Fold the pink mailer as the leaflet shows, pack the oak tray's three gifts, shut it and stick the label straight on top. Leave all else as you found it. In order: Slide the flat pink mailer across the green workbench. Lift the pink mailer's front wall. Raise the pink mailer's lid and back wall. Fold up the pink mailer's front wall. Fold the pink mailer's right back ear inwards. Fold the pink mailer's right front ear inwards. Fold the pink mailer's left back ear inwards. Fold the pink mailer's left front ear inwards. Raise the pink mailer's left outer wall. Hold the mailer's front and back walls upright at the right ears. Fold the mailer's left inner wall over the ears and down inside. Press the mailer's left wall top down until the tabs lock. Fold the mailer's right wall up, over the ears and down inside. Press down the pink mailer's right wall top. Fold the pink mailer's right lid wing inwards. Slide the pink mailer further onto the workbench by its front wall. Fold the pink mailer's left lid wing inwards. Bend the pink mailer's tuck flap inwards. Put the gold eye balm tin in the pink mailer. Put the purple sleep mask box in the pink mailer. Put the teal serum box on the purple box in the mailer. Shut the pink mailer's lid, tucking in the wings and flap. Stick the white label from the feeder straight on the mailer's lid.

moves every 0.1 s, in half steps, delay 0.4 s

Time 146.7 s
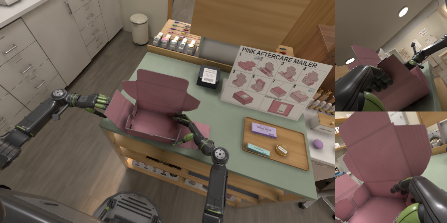C556 R516665332409538514505477597096t515485622i521600625m505628619r498607617l472596606e542660230 L440663351576564487437577510073t515497625i521409625m504410625r487408622l472408608e363646295

hold
hold
R502516501491500504500 Lm500499500
R500512500493500503500
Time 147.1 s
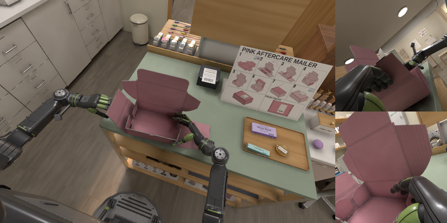C556 R516665332409538514506477597096t515485622i521600625m505628619r498607617l472596606e542660230 L442662351576564487437577510073t515497625i521409625m504410625r487408622l472408608e363647295

R500508500496500502500
R500504500499500502500 Lm500498500
R499502502502500501500
R497498501502500501500m499497502
Rr499500500
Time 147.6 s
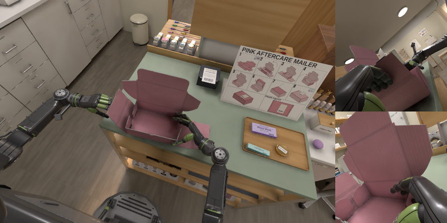C556 R516665332409538515505475597096t515485622i521600625m505628619r497606618l472596607e542660230 L442662351576564487437577510073t515497625i521409625m504410625r487408622l472408608e363647295

R499498497m499497502 Lm499499500
Rr500501500
hold
hold
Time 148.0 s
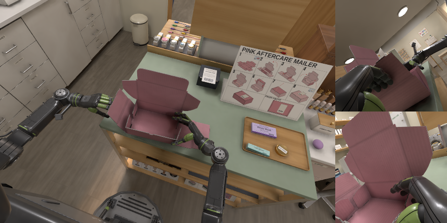C556 R516664333409538516505473596096t515485622i521600625m505626620r497605618l472596607e541661230 L442663351576564487437577510073t515497625i521409625m504409625r487408622l472408608e363647295

hold
R498498499500500500500 Lm501500500
R498498499503500499500
R498496499
R500496500503500499500
R499496502504500500500
R497496501504500500500
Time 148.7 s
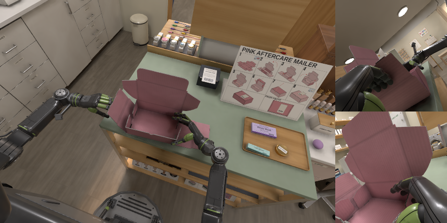C556 R516664333409538516505473596096t515486622i521600625m505625621r497606618l472596606e541661230 L442663351576564487437577510073t515497625i521409625m504409625r487408622l472408608e363647295

R498496499
Rr500499500
hold
hold
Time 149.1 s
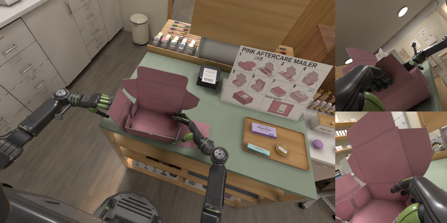C556 R515664333409538517505470595096t515486622i521600625m505625621r496606619l472596606e540661231 L442663351576564487437577510073t515497625i521409625m504409625r487408622l472408608e363647295

Rr497498502
hold
hold
Rr497498502
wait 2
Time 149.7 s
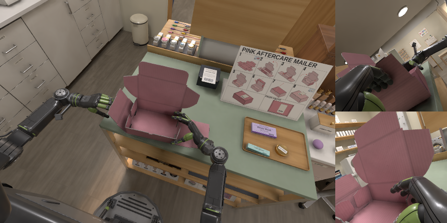C556 R515664333409538517505470595096t515486622i521600625m505624621r495604620l472596606e540661231 L442663351576564487437577510073t515497625i521409625m504409625r487408622l472408608e363647295

hold
hold
hold
L496508502499500497500t500489500i500512500m500512500r500511500l500509501
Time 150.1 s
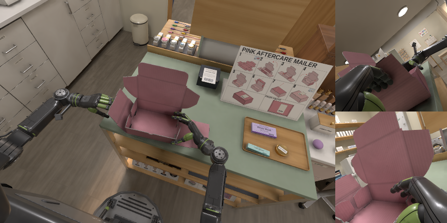C556 R515664333409538517505470595096t515486622i521600625m504624621r494603621l472596606e540661231 L442663351576564487437577510073t515497625i521409625m504409625r487408622l472408608e363647295

L491518506
Rr497502500 L489520507499500494500t500490500i500510500m500506500r500510499l500507501
Rr497503500 L490518505500500493500t500498500m500503500l500504500
Rr497503500 L491518504500500493500t500498500r500502500
Rr497503500 L489516503498500492500i500502500m500501500
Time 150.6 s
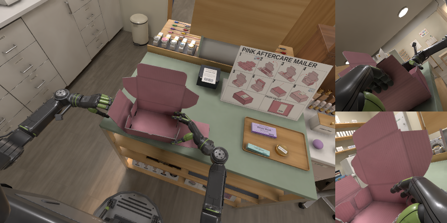C556 R515664333409538517505470595096t515486622i521600625m504624621r494603621l472596606e540661231 L441665352576563487438578510055t515489625i521419626m504419625r487417622l472415609e364647296

L487512501499502490500t501491499i500505500m500503500
Rr497500500 L490510501499502490500t500499500i500499500m500501500
L490510501498500492500i500498500
L489508503498500492500m500499500
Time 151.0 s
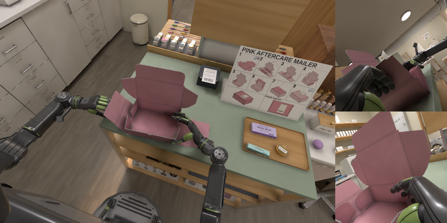C556 R515664333409538517505470595096t515486622i521600625m504624621r492607621l472596606e540661231 L439669353580558486443581509048t515486625i521423626m504422625r487421622l472420609e367649296

L487508501500500493500t500501500
L490508501499500494500
L494504498
hold
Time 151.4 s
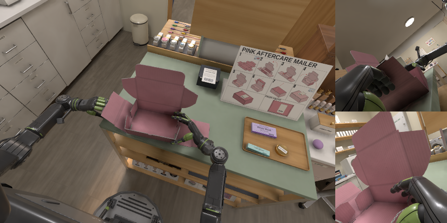C556 R515664333409538517505470595096t515486622i521600625m504624621r492607621l472596606e540661231 L437671354584552485449585508046t515484625i521423626m504423625r487421622l472420609e370649297

hold
hold
hold
hold
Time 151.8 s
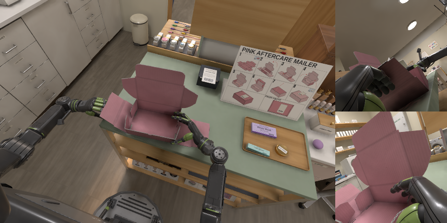C556 R515664333409538517505470595096t515486622i521600625m504624621r492607621l472596606e540661231 L435672354585550485451587508046t515484625i521423626m504423625r487421622l472420609e371650297

L499496497
hold
L499498497
L499498497
hold
L498496499t500506500i500494500m500494500r500495500l500495500
L492490502t500513500i500487500m500486500r500487500l501490500
L482484505t500513500e485488505
L481480504t500512500m500491500
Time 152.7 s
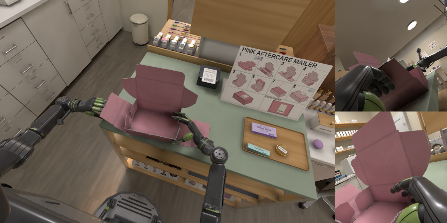C556 R515664333409538517505470595096t515486622i521600625m504624621r492607621l472596606e540661231 L435672354585550485451587508046t515484625i521423626m504423625r487421622l472420609e371650297

L486476503501500503500t500510499m500495500l500497499
L497470501503500507500
L509466496503500511500t500500499
L520464494501500513500t500497500
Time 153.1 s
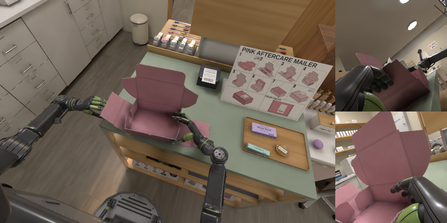C556 R515664333409538517505470595096t515486622i521600625m504624621r492607621l472596606e540661231 L432669355585550485451587508070t515495625i521410626m504410625r487409622l473410609e368648298

L528464494503500514500m499500500
L530468493503500514500
L533470492501498513500m500501500
L534476491501498510500
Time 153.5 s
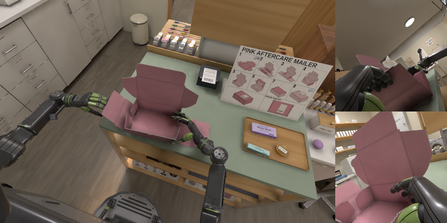C556 R515664333409538517505470595096t515486622i521600625m504624621r491607621l472596606e540661231 L433663355582556486445583509075t515499624i521410626m504407625r487409622l473407608e364646297

L535480489501500506500
L537482490
L536484492501500503500m500500499e505498508
L523490493m500501499e501496506
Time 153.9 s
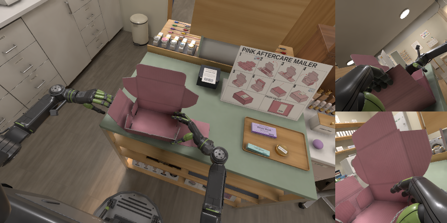C556 R515664333409538517505470595096t515486622i521600625m504624621r491607621l472596606e540661231 L440658354576564487437577510074t515498624i521410626m504408625r487409622l473407608e362644297

hold
Lm500500501
Rr498499500 Li500499500m500500501
hold
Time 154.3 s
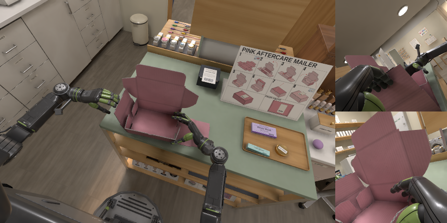C556 R515664333409538517505470595096t515486622i521600625m504624621r491607621l472596606e540661231 L446655352574566487435575510073t515498624i521410626m504409625r487409622l473407608e363644298

R501502498497500501500r497499500
R501506498494500501500 Li500498499
R501510498493500500500r497500500
R501510498492500502500
R503512499492500502500r498501500
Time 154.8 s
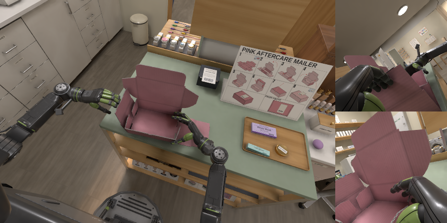C556 R515664333409538517505470595096t515486622i521600625m504624621r491607621l472596606e540661231 L446655352574565487435576510073t515498624i521410626m504409625r487409622l473407608e363644298

R503514499492500502500r497499500 Li500500501
R503516499492500502500r496499501
R503518499489500503500
hold
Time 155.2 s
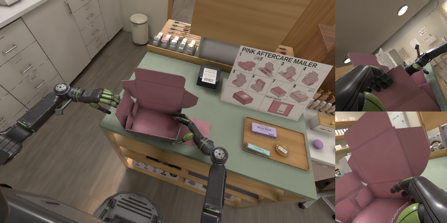C556 R516665333409538516505473596096t515486622i521600625m504624621r493607620l472596606e541661231 L446655352575565487435576510073t515498624i521409625m504409625r487409622l473407608e363644298

Rr495499501
hold
hold
R502516501 Li500499499
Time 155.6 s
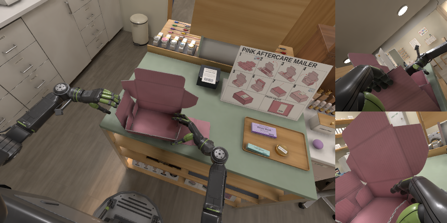C556 R516666333409538515505475597096t515486622i521600625m505624621r497609619l472596606e541660231 L446655352575565487435576510073t515498624i521410626m504409625r487409622l473407608e363644298

R502520504
R502522504r496499501
R502524504r497499501
R502524504
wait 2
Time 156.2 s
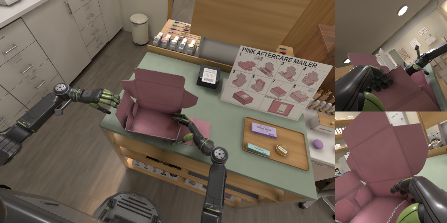C556 R516666334409538515505474596096t515486622i521600625m506624621r498609619l472596606e541661232 L446655352575565487435576510073t515498624i521409625m504410625r487409622l473407608e363644298

Rt502509502
Rr498499501
Rt502509502
Rt502511502
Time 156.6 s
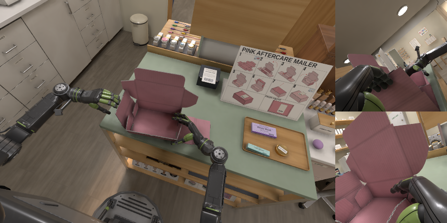C556 R516666334409538516505473596096t515486622i521600625m506625621r498610619l472596606e540661232 L446655352575565487435576510073t515498624i521409625m504410625r487409622l473407608e363644298

Rt503512502
Rt503512501
Rr499498501
Lm500499499
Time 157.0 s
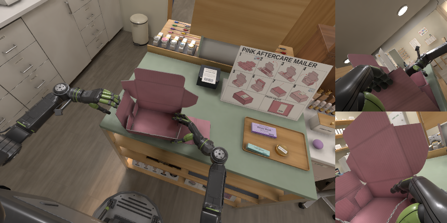C556 R516667334409538516505473596096t517496624i521600625m506625621r498611619l472596606e540661232 L446655352575565487435576510073t515498624i521409625m504410625r487409622l473407608e363644298

Rt501502499
hold
hold
Rt500500501m498498501 Lm500500501
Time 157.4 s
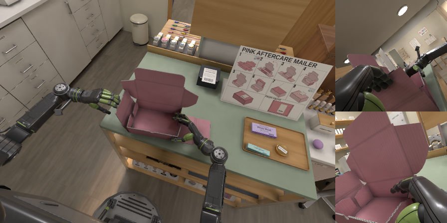C556 R516667334409538516505473596092t519505625i521600625m506625621r498612618l472596606e540661232 L446655352575565487435576510073t515498624i521409625m504410625r487409622l473407608e363644298

Rt500503501 Lt500494501i500505501m500505501r500505500l500505501
R500522500t500505501 L506500502t500489501i500507501m500503501
R502524501t499504501 L509500501t501476498i500513500m500506499
R502526501t499502501 L516498501t502466494i500518499m500509499
R501526503t499499500r499498501 L524498499500502500500t500507500i500497500m500501500r500501500
Rt499494499 L532498499
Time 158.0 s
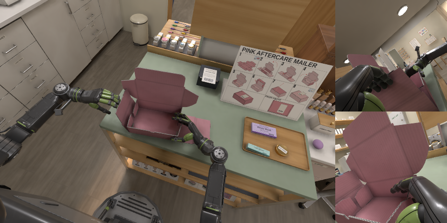C556 R516667334409538516505473596092t519506625i521600625m506625621r498612618l472596606e540661232 L446655352575565487435576510068t515495625i521412625m504411625r487411622l473410609e363644298

Rt498490498 L537500497t499521502m500495501
R502526501t499492499 L537500497
Rt500495499 L534500498m500499500
Rt501502500r499498501 L532504499
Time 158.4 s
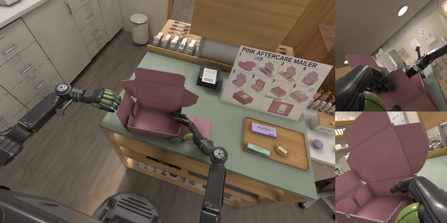C556 R516667334409538516505472596091t519506626i521600625m506626621r498613618l472596606e540661232 L450654351575565487436576511044t516478624i521421626m504417625r487414622l473412609e365645299

Rt501505500 L530506498m500501500
L529508499
Rt500505501 L526508500
Rt500506501 L516506501i500498500
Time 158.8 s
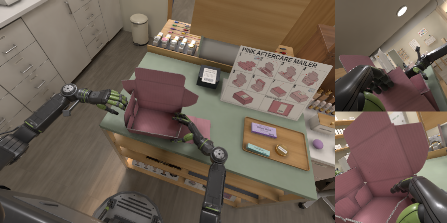C556 R516667334409538516505472596096t518497624i521600625m506626620r498614618l472596606e540661232 L456654350575565487436576511062t515491625i521415626m504414626r487414622l473412609e369646300

Rt500506501r500498501 L509504501
Rt500504501 Li500498499m500499500
Rt501502501
Rt501500500
